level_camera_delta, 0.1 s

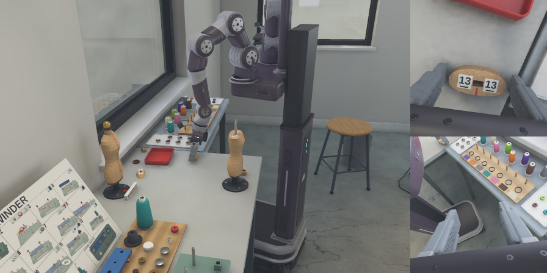R 281 413 2147, -53 65 -54, -70 2 71, 60. L -77 737 1463, -26 97 1, 4 0 100, 94. Base. Camera 756, -1 41 91, 100 3 0

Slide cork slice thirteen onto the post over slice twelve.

L500500500500500500460 B500500500
